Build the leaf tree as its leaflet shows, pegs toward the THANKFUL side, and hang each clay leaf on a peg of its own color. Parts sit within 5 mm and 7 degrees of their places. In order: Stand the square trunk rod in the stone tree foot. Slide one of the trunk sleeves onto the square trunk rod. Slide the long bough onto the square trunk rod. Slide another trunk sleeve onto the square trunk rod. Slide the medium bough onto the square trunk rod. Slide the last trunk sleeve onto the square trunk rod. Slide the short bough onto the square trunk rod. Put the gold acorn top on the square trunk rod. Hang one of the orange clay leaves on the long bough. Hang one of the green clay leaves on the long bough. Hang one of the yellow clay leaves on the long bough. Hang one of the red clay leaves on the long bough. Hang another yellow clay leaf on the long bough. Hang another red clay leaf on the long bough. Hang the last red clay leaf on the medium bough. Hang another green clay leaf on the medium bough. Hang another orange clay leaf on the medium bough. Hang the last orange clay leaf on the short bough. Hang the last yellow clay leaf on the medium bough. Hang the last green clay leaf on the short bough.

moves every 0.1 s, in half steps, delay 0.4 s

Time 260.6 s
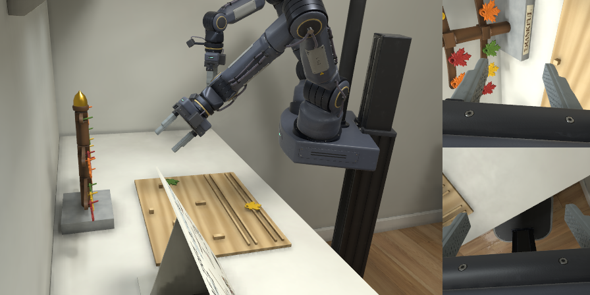C520 R495576613500600500513500599110e553487656 L466598516433568471567572518063e549504498

L604548488509496464500e516492500
L604546488508496463500e510498497
L602544489507496464500e508504493
L602544489507496464500e505508488
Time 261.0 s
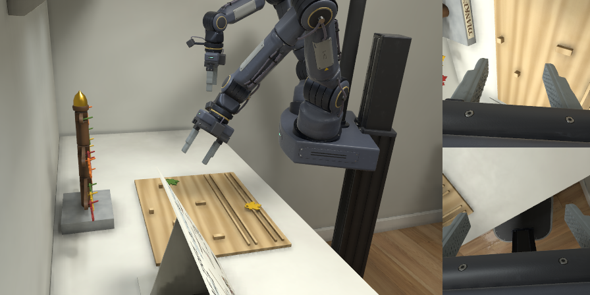C520 R495576613500600500513500599110e553487656 L488608515455585474583551523063e554498501

L602544489507496464500e500514484
L595544489507498468500e494522478
L585546490506498471500e491530473
L554542494503498482500
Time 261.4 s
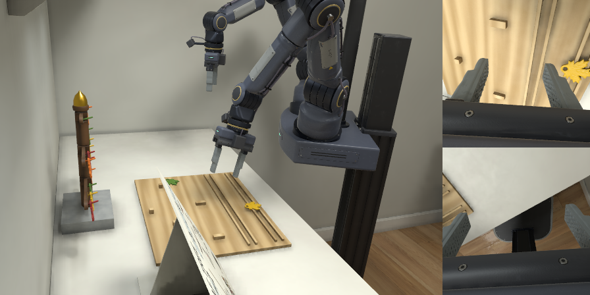C520 R495576613500600500513500599110e553487656 L508618512477595478592528527063e558497500

L524534498500498493500
L507518500
hold
L501498502500500500500
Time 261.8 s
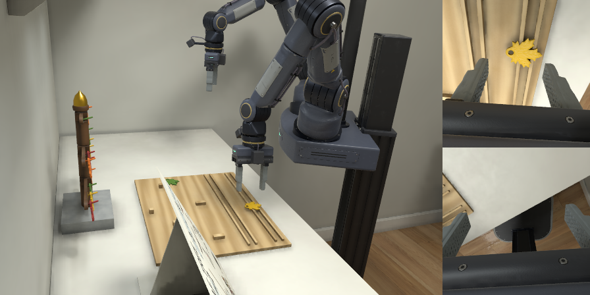C520 R495576613500600500513500599110e553487656 L529629509503598483595502530063e557502495

hold
hold
hold
hold
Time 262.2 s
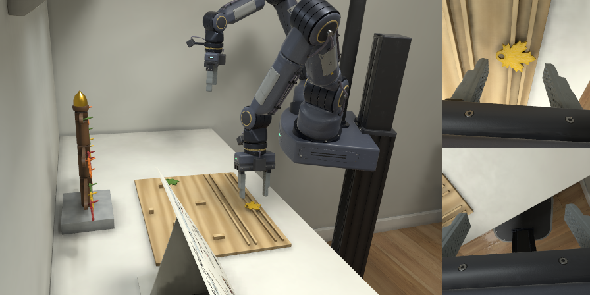C520 R495576613500600500513500599110e553487656 L531633509505598483595500531063e554506493

L503516498
L504532495
L504536495
L502530496
L502516499
L503504501
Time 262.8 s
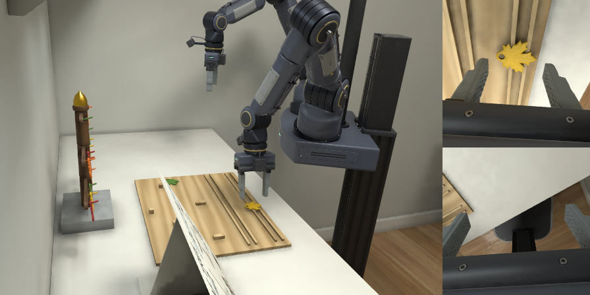C520 R495576613500600500513500599110e553487656 L531634509505598483595500531063e554507492

hold
L503498501500500500486
L501498502
hold
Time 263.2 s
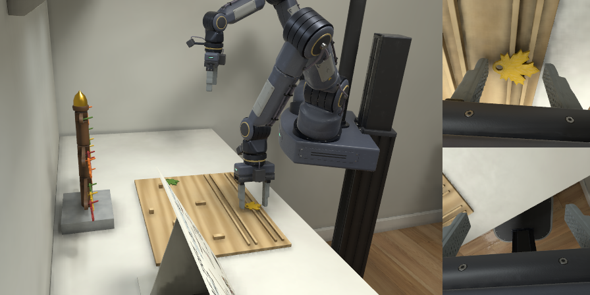C520 R495576613500600500513500599110e553487656 L531641508505598483595500531063e550514489

hold
hold
hold
L503498501500500500494
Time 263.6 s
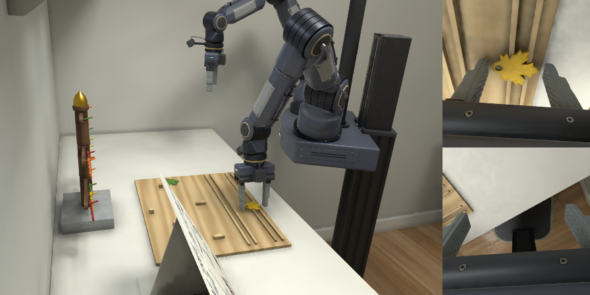C520 R495576613500600500513500599110e553487656 L531641508505598483595500531063e550514489

hold
hold
L501498502
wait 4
L503500501
hold
hold
L498480501
L491462501498500504500
L463458500495500515500
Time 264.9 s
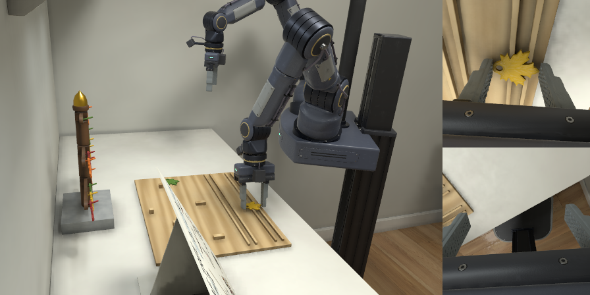C520 R495576613500600500513500599110e553487656 L531641508505598483595500531053e550514489

L436460500492500526500e511478512
L420466498490500531500
L416472495490500534500
L411472498489502537500
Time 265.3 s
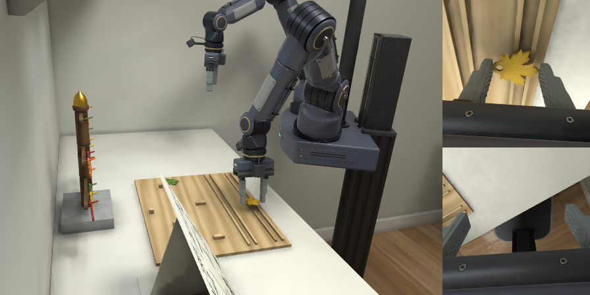C520 R495576613500600500513500599110e553487656 L530637507504598483595501531053e552510491

L411472498489500537500
L411470498489500537500e489522488
L413470497488500535500e487526485
L417470497490500534500e483530487
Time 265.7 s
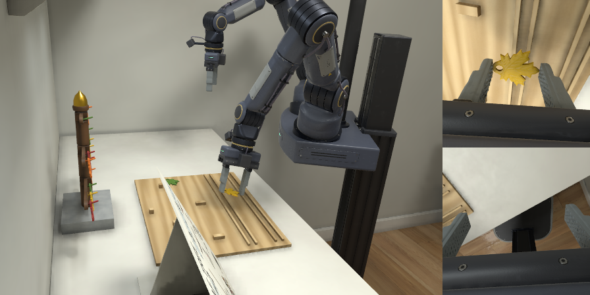C520 R495576613500600500513500599110e553487656 L514630507483596476593523530053e553507493

L413468497490500534500e479534487
L414468499488500535500
L418470499488500535500
L418470499490500534500
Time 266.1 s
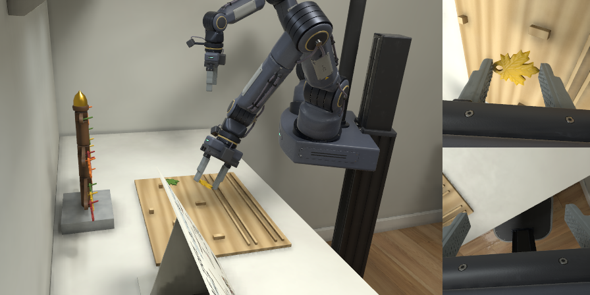C520 R495576613500600500513500599110e553487656 L492623506457584468581552526053e550510491

L418468499490500534500
L417466500488500535500
L418466502488502535500e467552496
L414464504488502535500
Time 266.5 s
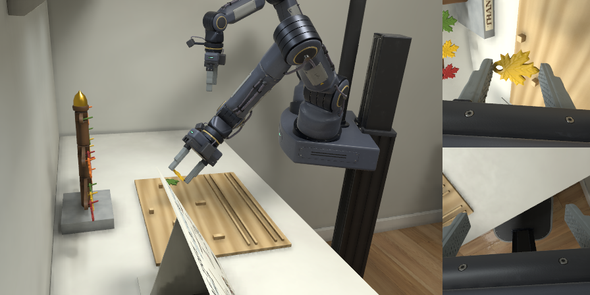C520 R495576613500600500513500599110e553487656 L475618505439570462567571522053e545518489

L412464505490500534500
L409462511490500534500
L409462514488500535500
L411466510489500529500
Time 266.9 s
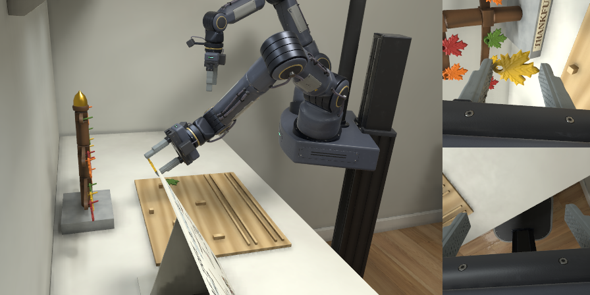C520 R495576613500600500513500599110e553487656 L454610505422546457544589514053e538527488

L417472504491500524500
L437482495495500515500
L462492490
L484496493e499512498
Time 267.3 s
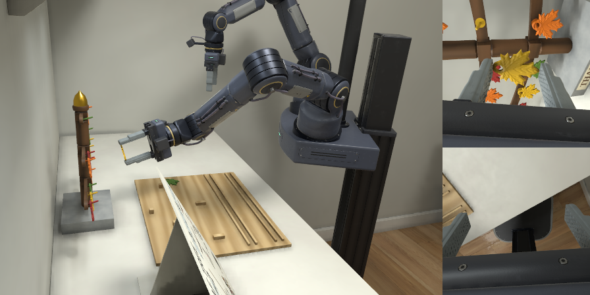C520 R495576613500600500513500599110e553487656 L433602507414521454520598507053e528538492

Le501508497
L503498501
hold
L501496502
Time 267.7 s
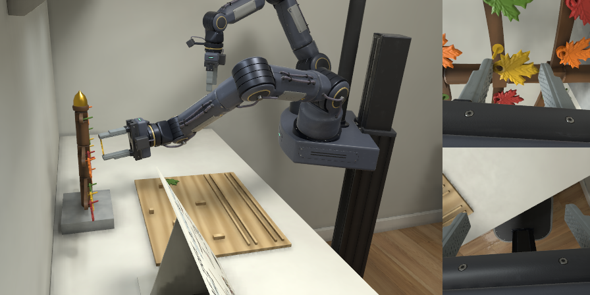C520 R495576613500600500513500599110e553487656 L421599505413512453512599504053e522544496

L492490498501502502500
L481484495
L478490494
L481498495498500501500
L483502494
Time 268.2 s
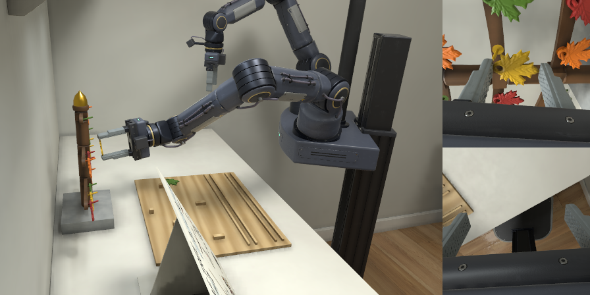C520 R495576613500600500513500599110e553487656 L420599505413512453512599504053e522544496

L484502496
hold
hold
hold
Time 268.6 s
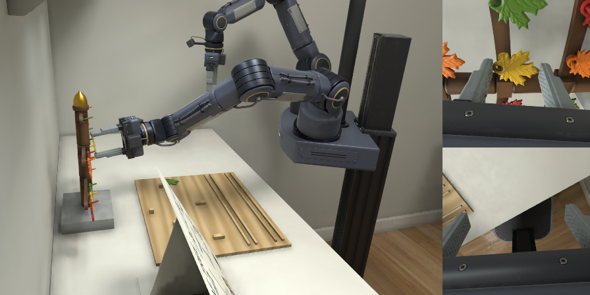C520 R495576613500600500513500599110e553487656 L416598504412512454511599504053e521545497

hold
L501498502500500500510
hold
hold
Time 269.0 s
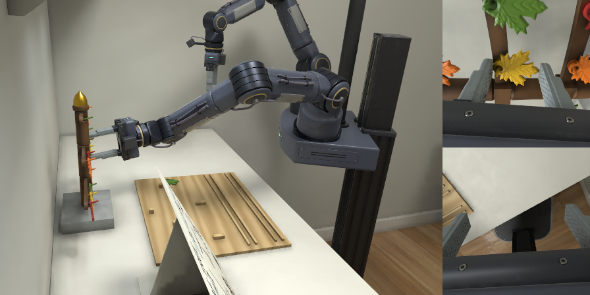C520 R495576613500600500513500599110e553487656 L413598503412511454511599504053e520546498

L503496501
hold
hold
hold
hold
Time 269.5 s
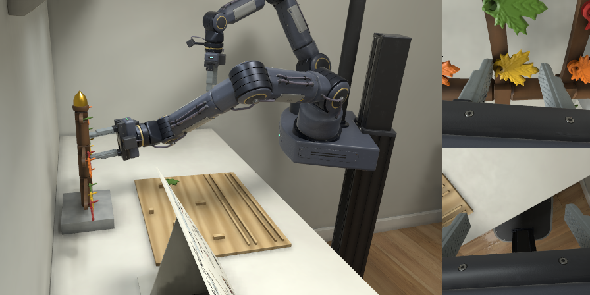C520 R495576613500600500513500599110e553487656 L413598503412511454511599504058e520546498

hold
L520494511
L538494522
L550496531499506494500
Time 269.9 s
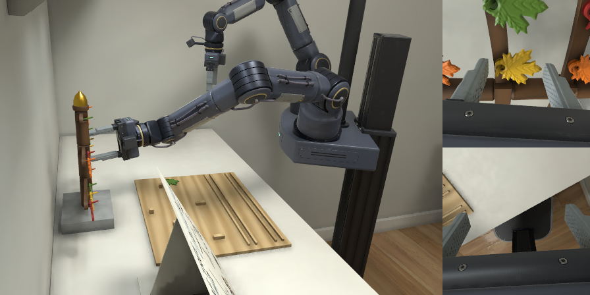C520 R495576613500600500513500599110e553487656 L413598503412511454511599504063e520546498

L553504536499512487500
L544510532498518480500
L528518525497522474500
L522520522496524472500
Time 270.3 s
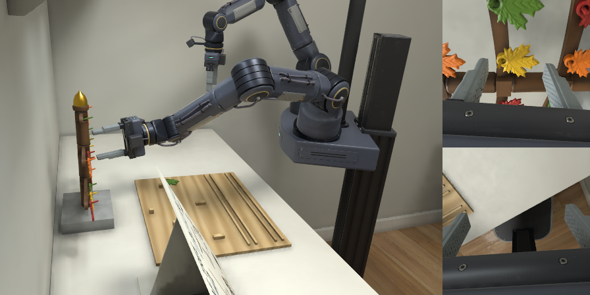C520 R495576613500600500513500599110e553487656 L418598506412512454512599504063e521544497

L520520523497524474500
L523520524497524474500
L523520524497524474500
L523520524496526472500
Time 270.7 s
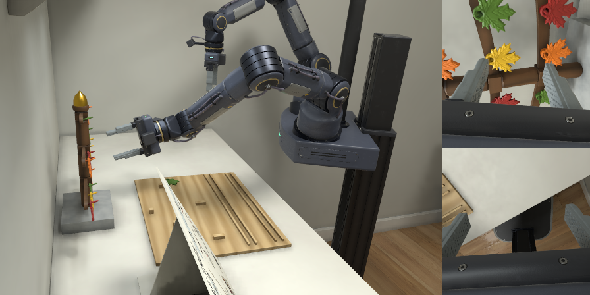C520 R495576613500600500513500599110e553487656 L426601512409526467528596499063e526536494

L523520524496526472500
L523520524497524474500
L525520523498524473500
L526520522496522472500
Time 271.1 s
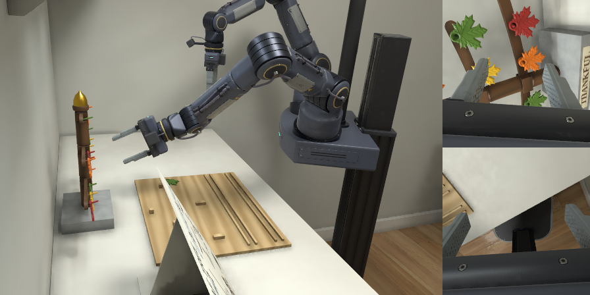C520 R495576613500600500513500599110e553487656 L431606517411543483545589489063e530529494

L527520523495522471500
L528518525496522472500
L531520526495522471500
L534522527495520471500
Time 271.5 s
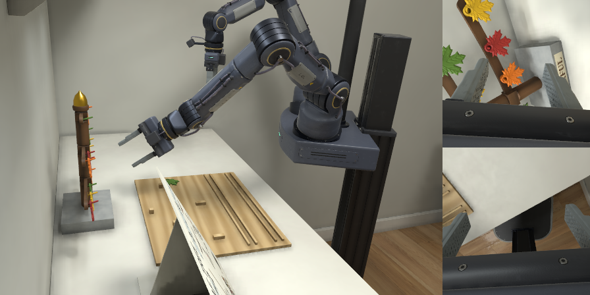C520 R495576613500600500513500599110e553487656 L436611522420560497559577477063e532521497

L534518527493520472500
L536518526492518470500
L537518527492518470500
L538520526492516470500
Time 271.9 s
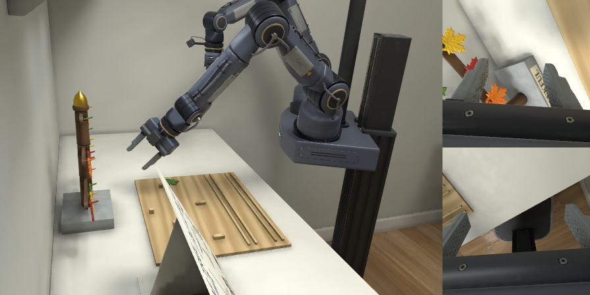C520 R495576613500600500513500599110e553487656 L442616527435576507569562463063e529511509

L540520525489516469500
L539520528489516469500
L539520528489516469500
L542520529488516468500e481518576
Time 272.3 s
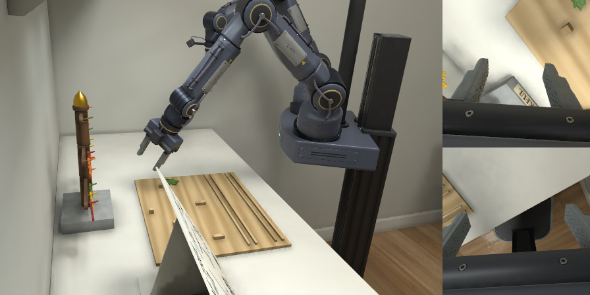C520 R495576613500600500513500599110e553487656 L449620533455589510575544450063e523505530

L542520529489516469500e482522573
L541520527490514471500e483526558
L536524523489512474500
L524530514493508483500
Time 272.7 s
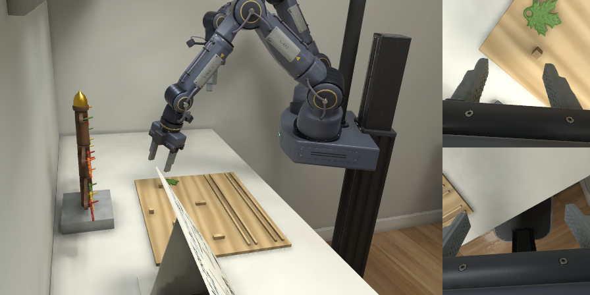C520 R495576613500600500513500599110e553487656 L458625539478597507576522438063e518506546

L508532507499504494500
L505522501
L503506501500500500500
hold
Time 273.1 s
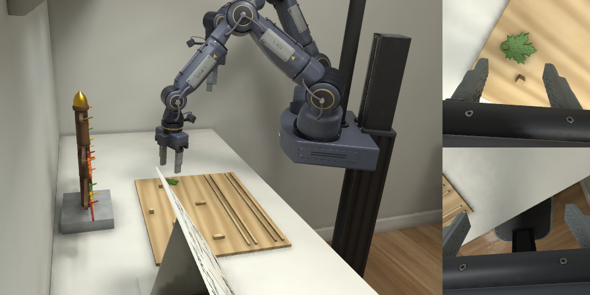C520 R495576613500600500513500599110e553487656 L466630544498600501571502430063e515511560

hold
L503514501
L503532501
L503536501
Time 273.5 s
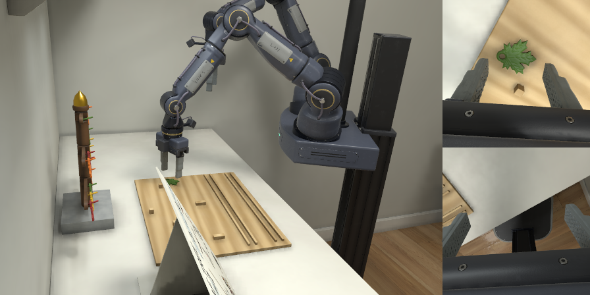C520 R495576613500600500513500599110e553487656 L466634544500600500571500429063e513514561

L501530502
L501516502
L502504499
hold
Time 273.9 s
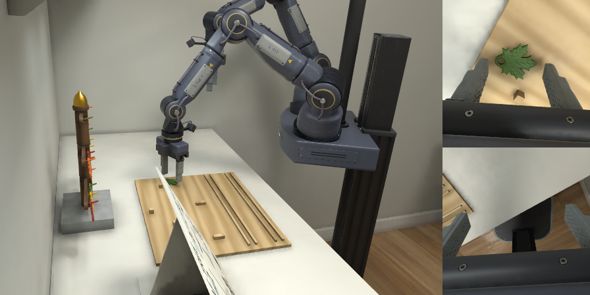C520 R495576613500600500513500599110e553487656 L466639544500600500571500429063e511517561

L503498501500500500486
L503498501
hold
hold
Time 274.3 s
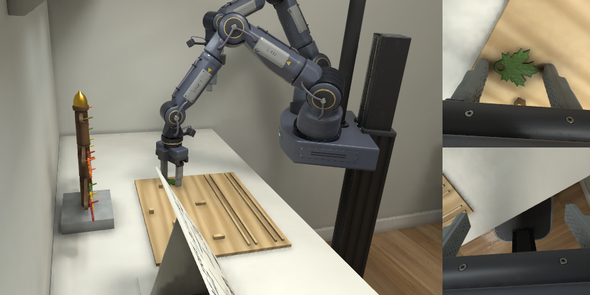C520 R495576613500600500513500599110e553487656 L466642544500600500571500429063e510520560

hold
hold
L503498501500500500494
hold
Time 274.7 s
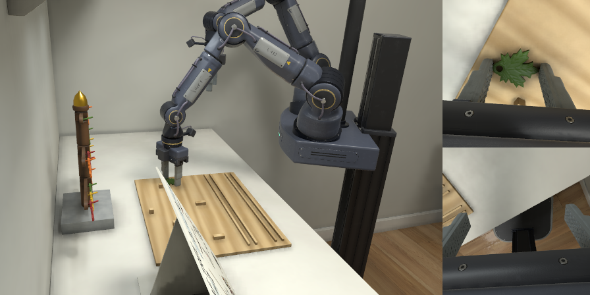C520 R495576613500600500513500599110e553487656 L466642544500600501571500429053e510520560

hold
L500478500
L498460497500498504500
L491456489504492514500
L483464482507488524500
L478470478509486527500
L477474476510482529500
L476472475511482531500
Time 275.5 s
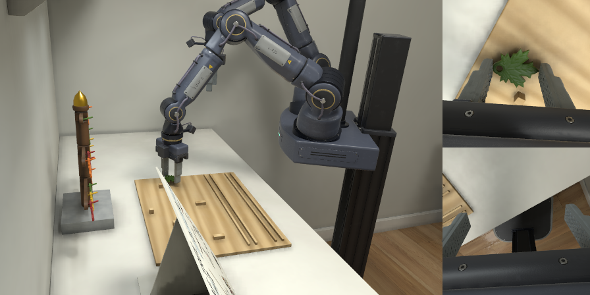C520 R495576613500600500513500599110e553487656 L466638544499600501571501430053e511516560

L477470472511484531500
L478466466508484530500
L479462464508482530500
L478458462508482530500
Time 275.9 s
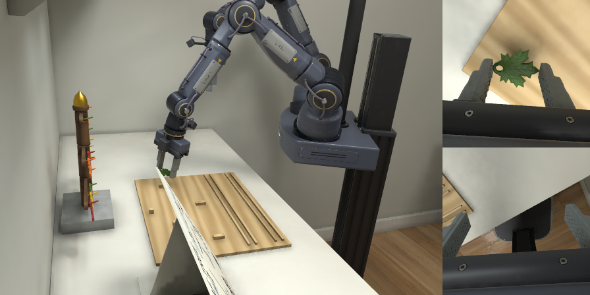C520 R495576613500600500513500599110e553487656 L461631540479598506577520439053e516509550

L478454457508482530500
L477450453508480530500
L479450452508482530500
L479446452506482531500
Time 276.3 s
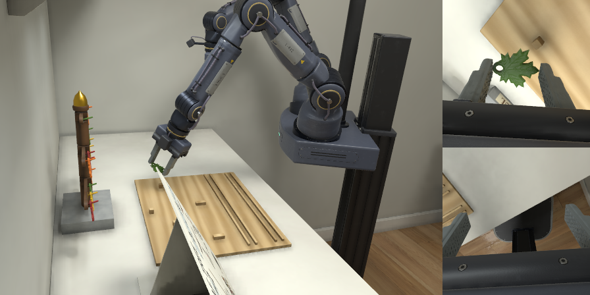C520 R495576613500600500513500599110e553487656 L456624532457590508577541451053e523505531

L479446452506482531500
L479446452508480530500
L478446450508480530500
L479446452506482531500
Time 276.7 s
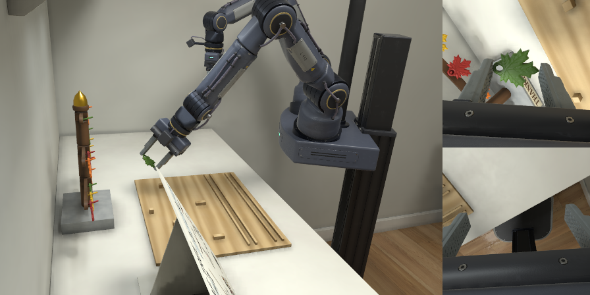C520 R495576613500600500513500599110e553487656 L451614522437578505572560465053e534507508

L481446451506482531500
L483446450506480531500
L483446450506480531500
L482444448506482531500
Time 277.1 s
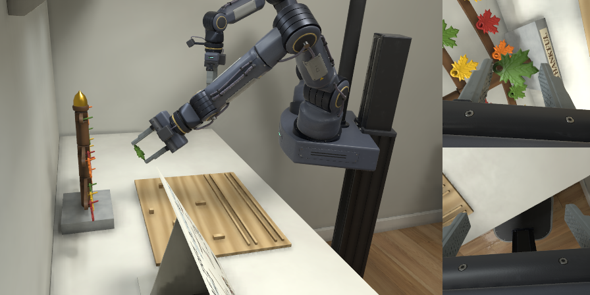C520 R495576613500600500513500599110e553487656 L446603511421562498561577478053e546513492

L482444448506482531500
L485446451506480531500
L485448451508480530500
L478450450507482528500e502550480
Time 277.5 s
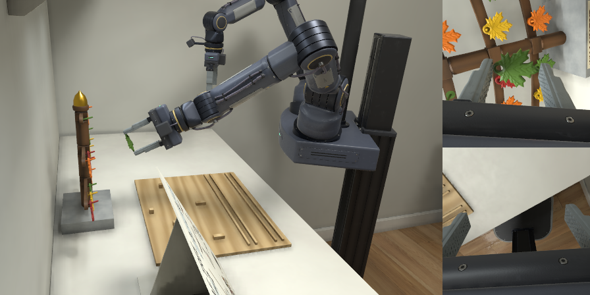C520 R495576613500600500513500599110e553487656 L442591499410543488544589490053e554521483

L471456454505486525500
L468472468502490515500
L469488483
L483496494
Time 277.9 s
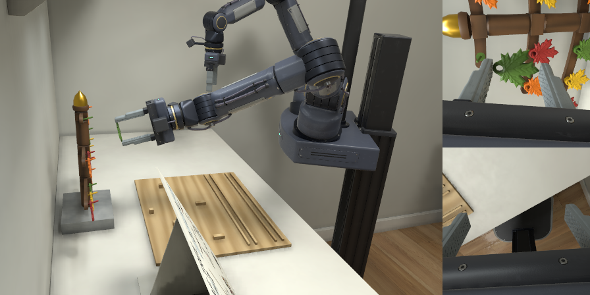C520 R495576613500600500513500599110e553487656 L437580488406523476523597500053e558529477

hold
L504498502
hold
hold
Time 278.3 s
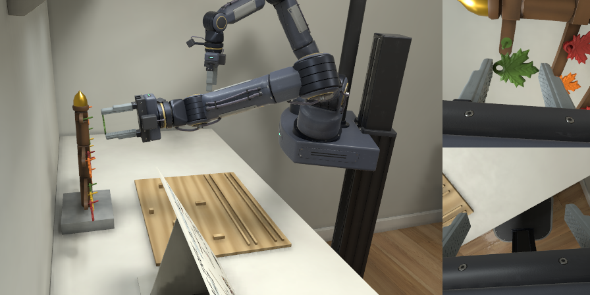C520 R495576613500600500513500599110e553487656 L431574480405512470512599504053e555536476

hold
L493498511502502499500
L483500519501502497500
L480502517501500497500
L481500507
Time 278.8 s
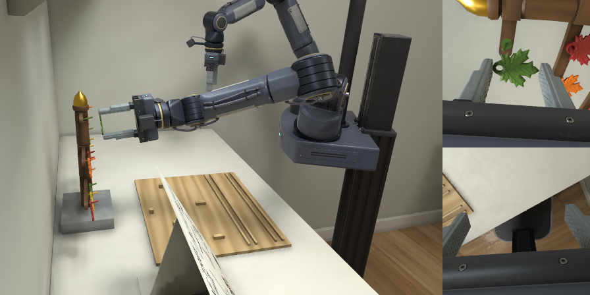C520 R495576613500600500513500599110e553487656 L430574479406512470512599504053e554536476

L484502500
L485502497
L485500497
L489500497
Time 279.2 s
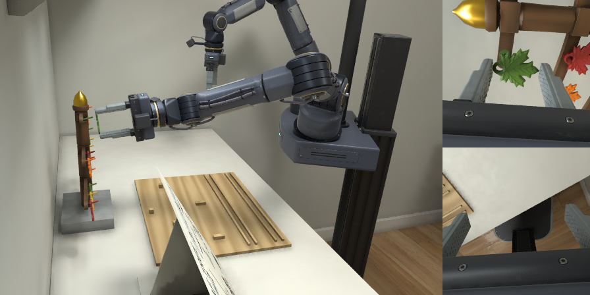C520 R495576613500600500513500599110e553487656 L426574482405514470513599504053e551536477

L496500500
hold
hold
L503496501
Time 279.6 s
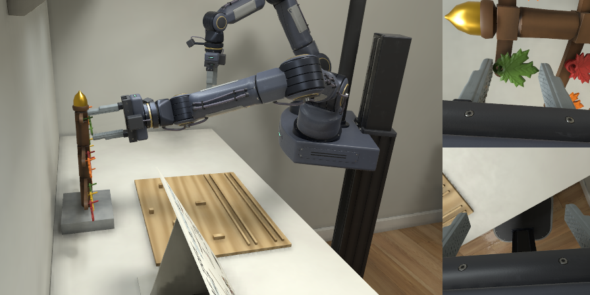C520 R495576613500600500513500599110e553487656 L422575481406514470513599504053e548538478

L503496501500500500510
hold
hold
hold
hold
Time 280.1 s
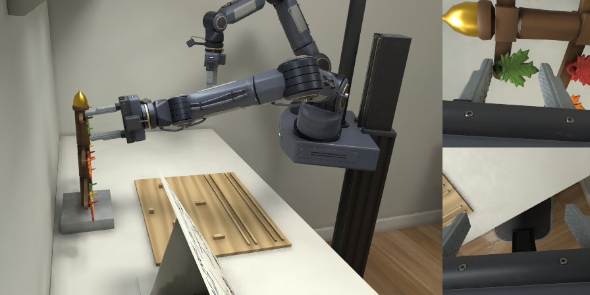C520 R495576613500600500513500599110e553487656 L421576481406514470513599505053e547538479

hold
hold
L518494508
L538492513
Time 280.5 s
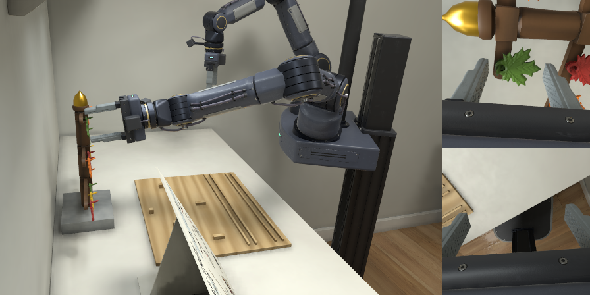C520 R495576613500600500513500599110e553487656 L421576481406514470514599505063e547538479

L559486519500500500500
L574480524
L585474527
L586468529e561456497
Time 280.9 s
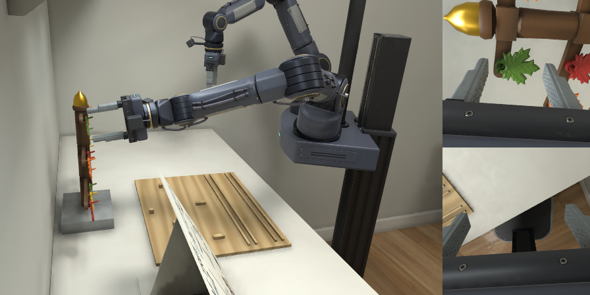C520 R495576613500600500513500599110e553487656 L424575482406514470513599505063e548537478

L581468527
L572472525
L554478517
L535486512
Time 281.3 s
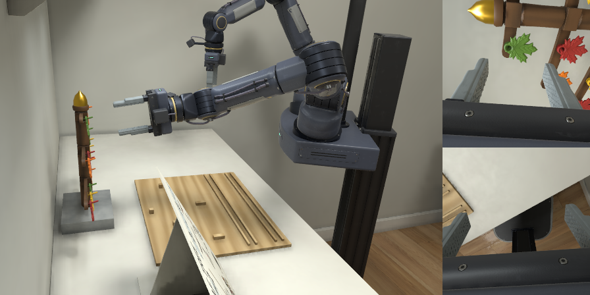C520 R495576613500600500513500599110e553487656 L440571487406514471514599505063e558529477

L518492508
L506496503
hold
hold
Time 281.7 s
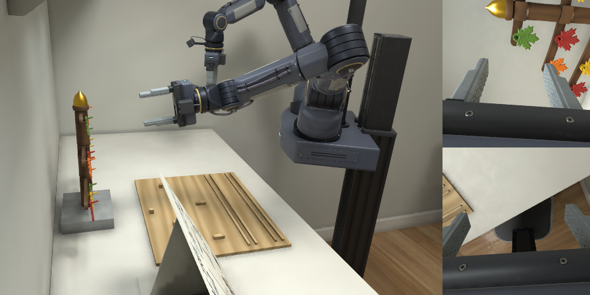C520 R495576613500600500513500599110e553487656 L452566491406515471514599505063e570520478

hold
hold
hold
hold
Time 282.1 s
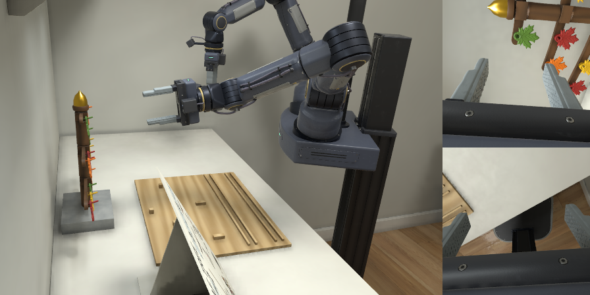C520 R495576613500600500513500599110e553487656 L454566492406515471514599505063e571519478

hold
hold
hold
hold
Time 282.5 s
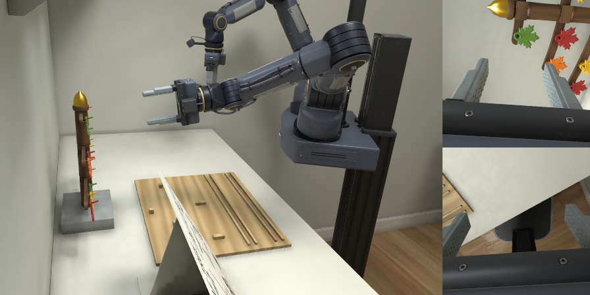C520 R495576613500600500513500599110e553487656 L454566492406514471514599505063e571519478

done
